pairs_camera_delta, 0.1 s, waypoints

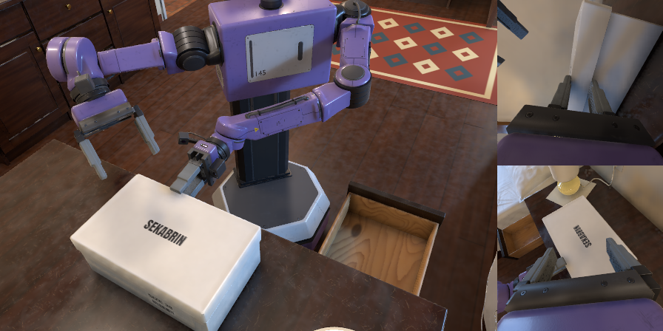R -223 -11 714, 47 88 4, -80 45 -40, 94. L -148 61 839, -50 68 -54, 9 66 75, 35. Camera 873, -5 -72 -70

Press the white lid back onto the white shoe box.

R: position x=+1 y=+0 z=+0 rotation rx=+0.1 ry=-0.6 rz=-0.4 | L: position x=+0 y=+4 z=+3 rotation rx=-0.2 ry=+0.1 rz=+0.1 grip=-10
